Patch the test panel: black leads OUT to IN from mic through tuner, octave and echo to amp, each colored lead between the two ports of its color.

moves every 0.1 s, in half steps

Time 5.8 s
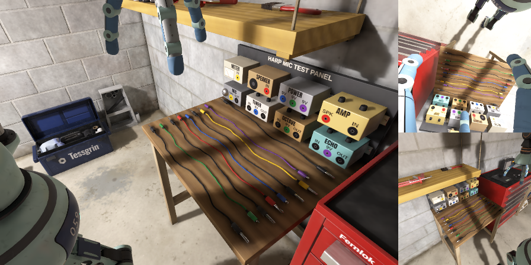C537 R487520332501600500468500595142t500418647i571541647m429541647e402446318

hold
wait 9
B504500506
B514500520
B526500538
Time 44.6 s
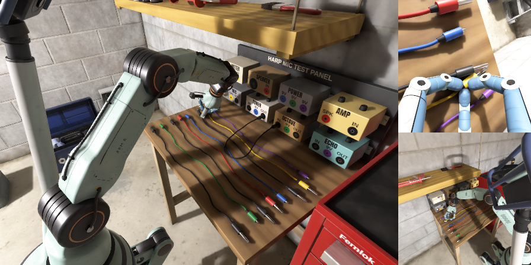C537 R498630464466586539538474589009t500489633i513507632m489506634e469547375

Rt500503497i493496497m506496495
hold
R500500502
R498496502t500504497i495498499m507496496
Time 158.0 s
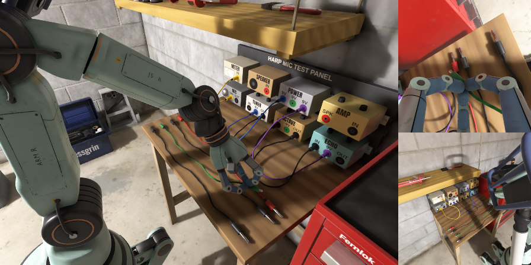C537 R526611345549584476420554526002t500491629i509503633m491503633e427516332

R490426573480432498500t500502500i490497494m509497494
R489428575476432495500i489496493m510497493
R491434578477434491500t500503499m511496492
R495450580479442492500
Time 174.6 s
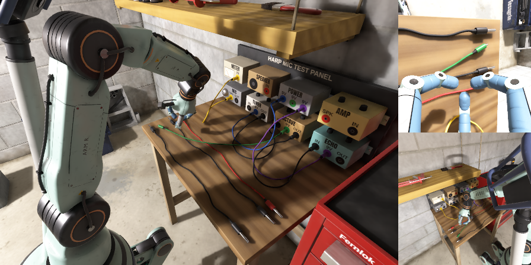C537 R471619432464588531511471595021t500481632i516510633m484509633e449524349

R481508504493522523500
R491506502498512512500
R498502500
hold
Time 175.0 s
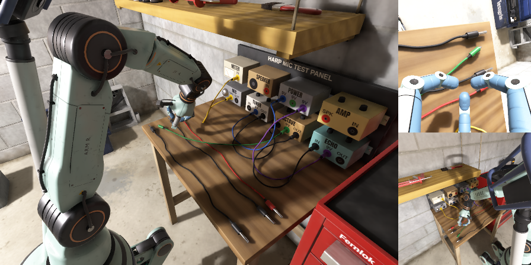C537 R469619432460586532520474594022t500481632i516510633m484509633e450524350

hold
R489504504
R476508508500502500500
R459514514498504500500
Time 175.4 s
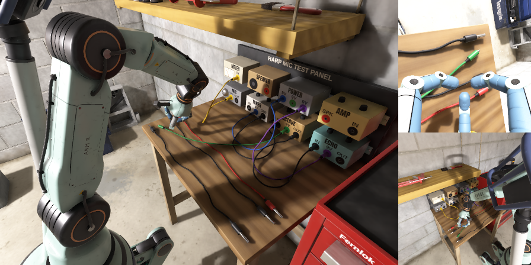C537 R466621433460586533521474594022t500481632i516510633m484509633e449524350

R448518518498504500500
R447522520500504500500
R454526516502504500500
R469528510
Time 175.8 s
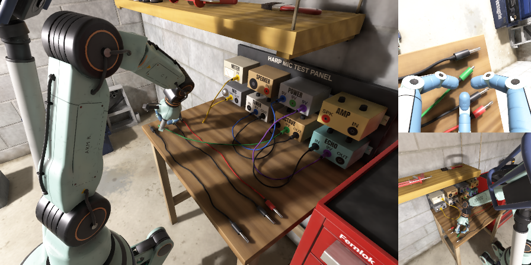C537 R455626437461586534524474594022t500481632i516510633m484509633e448524351

R485526505500502500500
R494522501
R498516500
R500512500
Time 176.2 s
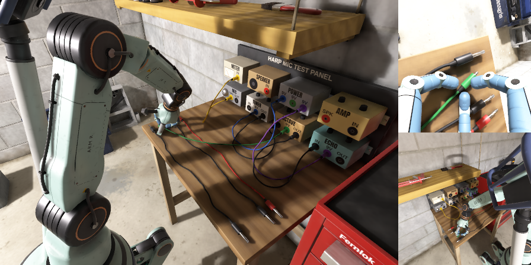C537 R454630438461586534525474593022t500481632i516510633m484509633e449525353

R500508500
hold
hold
hold
R500502500
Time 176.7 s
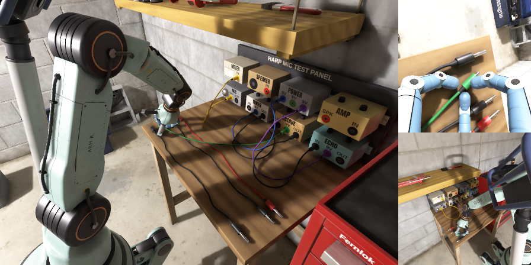C537 R454631438462586534525474593022t500481632i516510633m484509632e449525353

R500504500t500505500i496497500m504497500
hold
Ri496497500
Rt500504500i498499500m504497500
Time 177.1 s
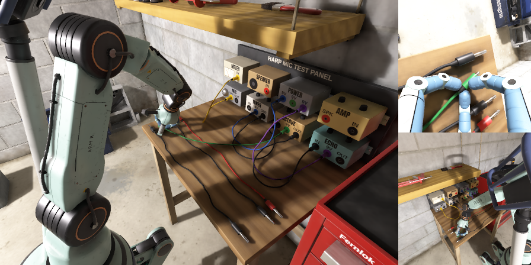C537 R454631438462586534525474593013t500486632i513507632m488507633e449525354

Rt500504500i500501500m500499500
Rm499500500
Rt500504501m499501500
Rt500504500
Rt500502500
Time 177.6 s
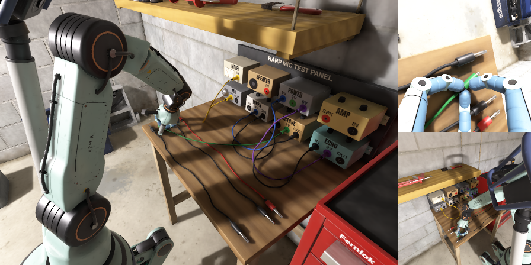C537 R454631438461586534525474593010t500491633i514509632m488507632e449525354

Rt500501498i497497498m503498498
Rt500502497i495496497m505496497
R500498500
R500494500
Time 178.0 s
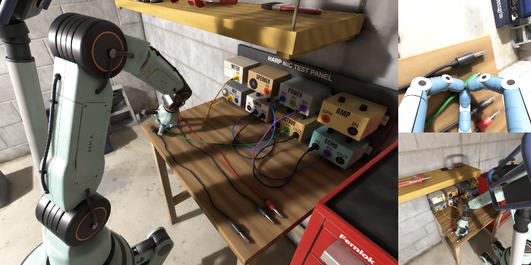C537 R454631438461586534525474593006t500491632i511506630m490507632e449525353

R500482500t500503498m504497497
R504470499500502500500t500504498i498499500m505496497
R518458493500512502500i498499499m505496496
R535450488499522504500i498499499
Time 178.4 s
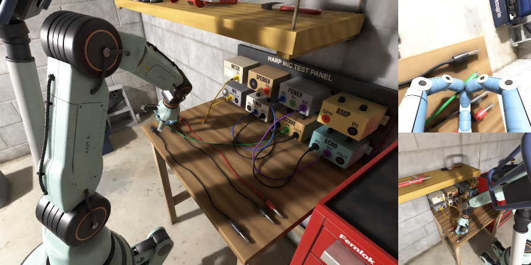C537 R455625437462586535528475592004t500491632i509505629m490507632e447523350

R559448481501538506500
R577452472502550509500
R590454467504558513500t500505497i498499500m506495496
R601456465505562515500t500506496m507495495
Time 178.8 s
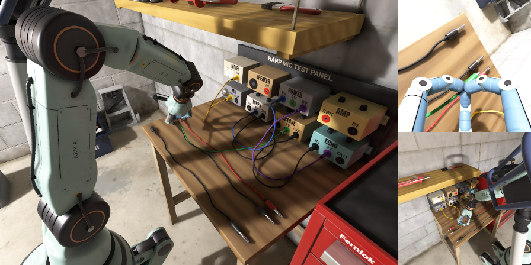C537 R472614432471583548560477576003t500491632i507504628m490507632e444520341

R605458465505564517500i497498499m508494494
R603460465505564517500t500507496i497498499m508494494
R603460465507564518500m508493494
R602462467508564520500
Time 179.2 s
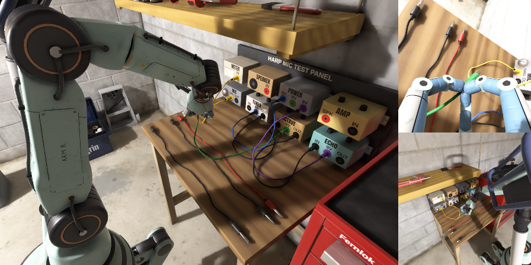C537 R495604424487577563592485538002t500492633i506504629m491507632e441519338

R604462467510562522500t500507495i497497498m509493493
R604462467512562523500
R602462467513560525500
R600462467515558527500
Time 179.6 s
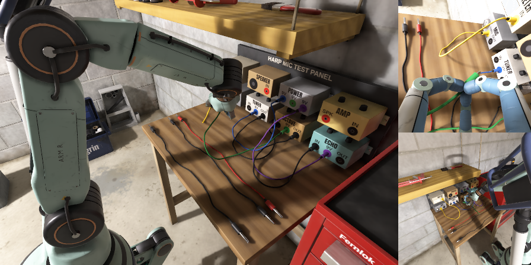C537 R518596417504570571600503491002t500492633i506504629m491507633e443520338

R602462467517556530500
R600462468519554530500
R598468470519548528500
R595474474518542524500
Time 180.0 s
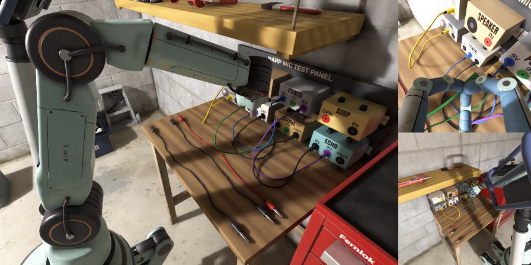C537 R541587410518563576585529456002t500492633i506504629m491507633e450522340

R585488480515530519500
R574502488510520512500
R562520498505510505500
R544532504502504500500i497498499m508493494
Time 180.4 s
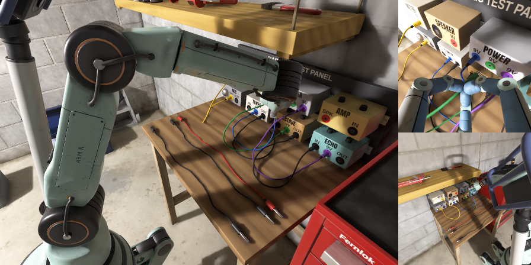C537 R558587407523559577573541446002t500492633i506504629m491507633e461527341

R529538508t500506496i498498499m507494494
R519538508i499499500m506494495
R511528506
R506518503
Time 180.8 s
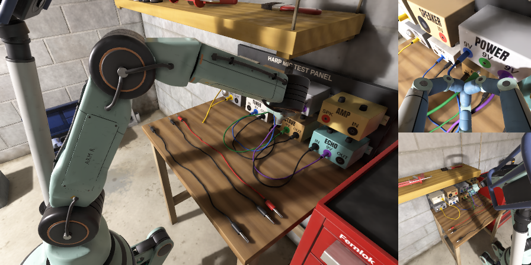C537 R563595409524559577573541445002t500492633i506504629m491507633e467530343

hold
R500502500
hold
hold
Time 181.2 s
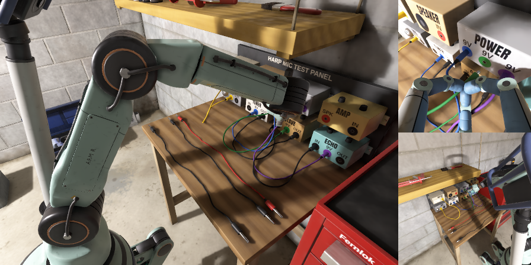C537 R563596409524559577573541445002t500492633i506504629m491507633e468530343

hold
hold
hold
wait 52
R504500501500496500500
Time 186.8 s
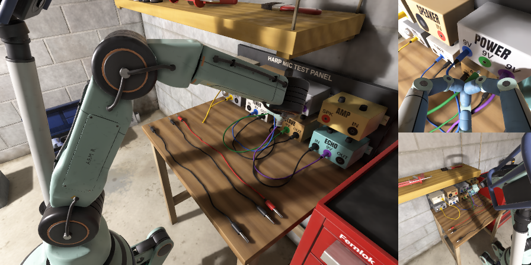C537 R563596409524559577573541445002t500492633i506504629m491507633e468530343

R509498504500490498500
R515498507500488498500
R517498509502488498500
R515500509502492500500
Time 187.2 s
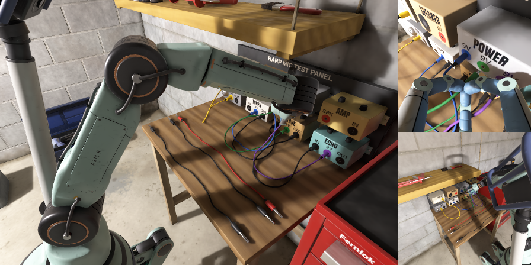C537 R565595411519558579578541452002t500492633i506504629m491507633e473534343

R515500509
R513500509i498498499m507494494
R515500509500500498500t500507495i497497498m508493493
R517500509t500508495i496497498m509493493
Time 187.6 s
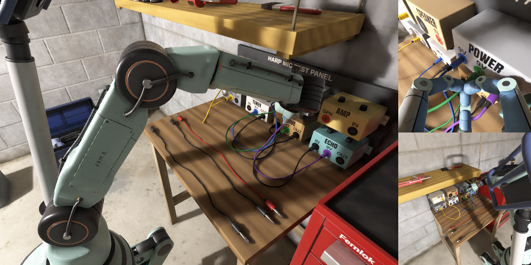C537 R568595412517558579578541453002t500492633i506504629m491507633e476536344

R518500512
R522502514
R526502515m511494492
R526502515
